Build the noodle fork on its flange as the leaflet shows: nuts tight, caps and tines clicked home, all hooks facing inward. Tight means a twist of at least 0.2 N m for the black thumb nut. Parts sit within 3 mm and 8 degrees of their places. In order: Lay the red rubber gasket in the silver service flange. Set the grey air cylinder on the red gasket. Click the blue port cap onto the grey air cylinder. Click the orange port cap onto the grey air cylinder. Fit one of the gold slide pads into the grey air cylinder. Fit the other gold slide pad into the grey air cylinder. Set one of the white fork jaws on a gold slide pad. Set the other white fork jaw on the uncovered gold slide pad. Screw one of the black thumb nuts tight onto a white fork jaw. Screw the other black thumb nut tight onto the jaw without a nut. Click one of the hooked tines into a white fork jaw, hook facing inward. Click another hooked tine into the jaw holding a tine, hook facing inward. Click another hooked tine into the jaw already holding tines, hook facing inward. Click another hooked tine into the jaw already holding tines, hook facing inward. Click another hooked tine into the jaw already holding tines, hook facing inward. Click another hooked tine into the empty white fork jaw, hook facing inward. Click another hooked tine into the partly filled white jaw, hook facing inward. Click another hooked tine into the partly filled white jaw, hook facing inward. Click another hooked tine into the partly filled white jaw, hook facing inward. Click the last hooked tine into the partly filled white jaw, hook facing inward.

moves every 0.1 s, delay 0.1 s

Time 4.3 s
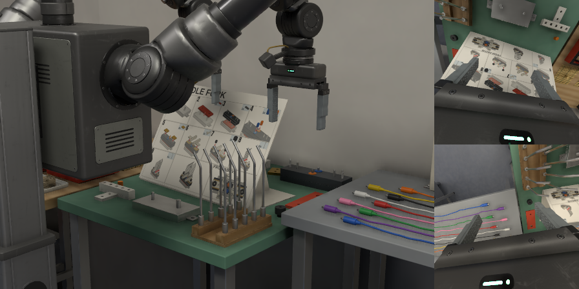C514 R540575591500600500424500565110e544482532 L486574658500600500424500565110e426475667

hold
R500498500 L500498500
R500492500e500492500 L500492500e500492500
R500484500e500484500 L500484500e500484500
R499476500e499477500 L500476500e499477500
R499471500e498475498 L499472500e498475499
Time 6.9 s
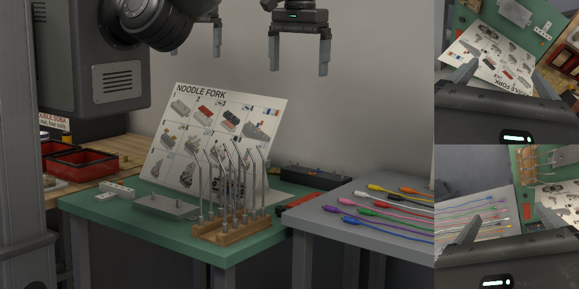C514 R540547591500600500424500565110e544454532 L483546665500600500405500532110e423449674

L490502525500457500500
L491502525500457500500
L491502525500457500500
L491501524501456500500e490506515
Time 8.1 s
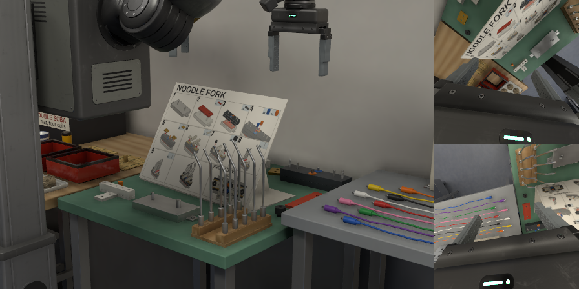C514 R540547591500600500424500565110e544454532 L472549695500600500495500400110e410460695

L490501524500457500500
L490502524500456500500e492508510
L490502524500456500500
L491502524500457500500
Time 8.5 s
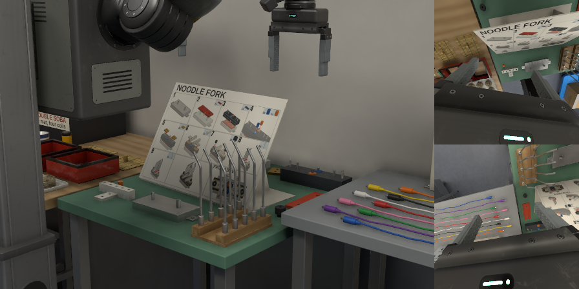C514 R540547591500600500424500565110e544454532 L468549704500600500553500415110e406464700

L491502525500456500500
L491502525500456501500
L490502524500457500500
L490502524500457500500e494502503
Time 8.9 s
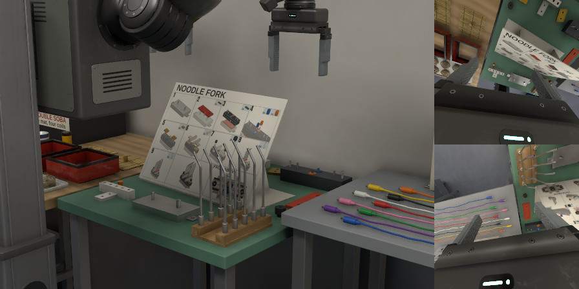C514 R540547591500600500424500565110e544454532 L464550714500600500593500462110e403469704

L490501524501457500500e495499501
L491500523501457500500e497503503
L491501524500457500500e497506505
L491502524500458500500e498504503
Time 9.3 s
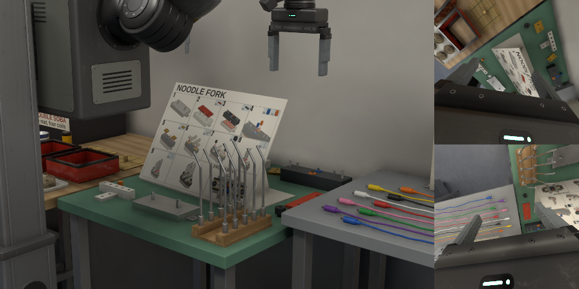C514 R540547590500600500424500565110e544454532 L460551724500600500597500522110e401470706

L491502523500461500500e499504503
L492502519500466500500
L494501514500475500500
L496501509500483500500
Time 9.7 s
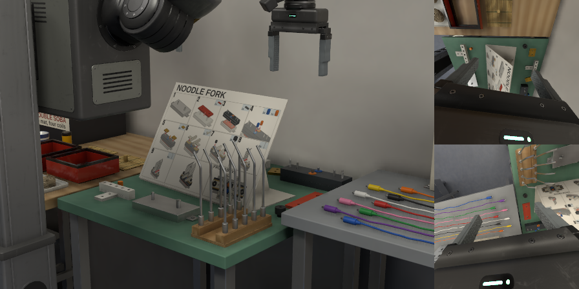C514 R540547591500600500424500565110e544454532 L457551733500600499573500568110e401472707

L498500505501491500500
hold
hold
hold
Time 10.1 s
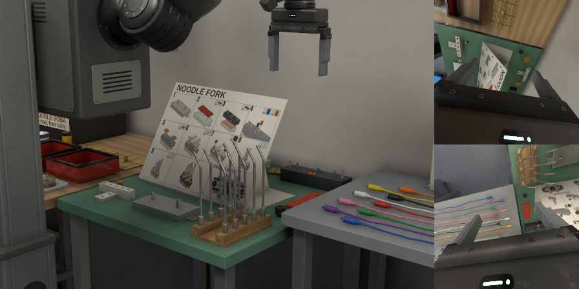C514 R540547591500600500424500565110e544454532 L456552735500600500565500576110e400473707

hold
R502499499
R505497497501501500500
R507496494502502501500
R509495492503502501500e498501481
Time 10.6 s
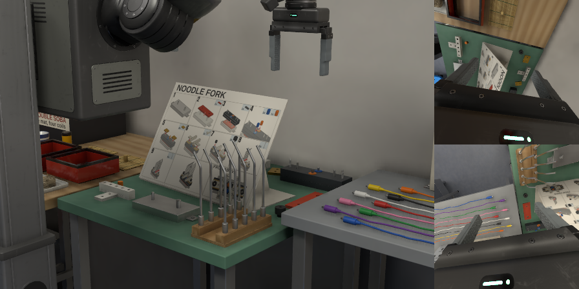C514 R542547590500600501425499566110e544455529 L456552735500600500565500576110e400473707

R511494490504502501500e497501478
R513493488505502502500e496503474
R514494486505502502500e497507471
R515494485506503502500e497510468
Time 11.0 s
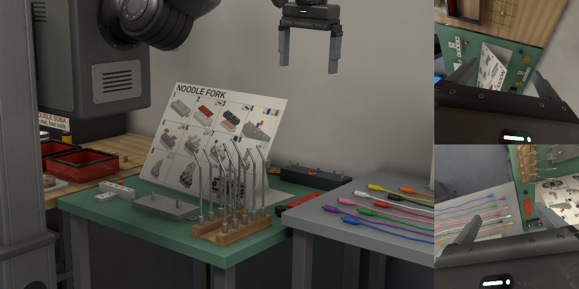C514 R546544586497600507427493568110e543456519 L456552735500600500565500576110e400473708

R515494484507503503500e497512466
R515496483508502504500e496515464
R515498482510501504500e496519463
R514500483511500505500e497524462
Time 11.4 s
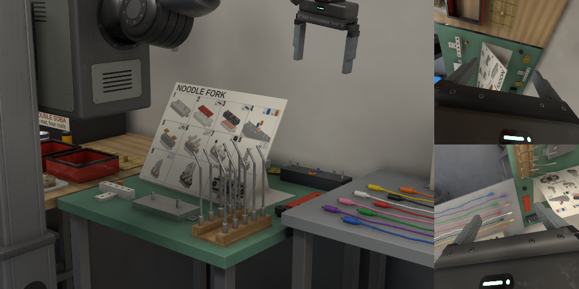C514 R553542579493598518430483569110e541463504 L456552734500600500565500576110e400473708

R513502484512500505500e498529464
R511505486512499506500e499534466
R508508490513497506500e500537469
R506511494515495506500e502542474
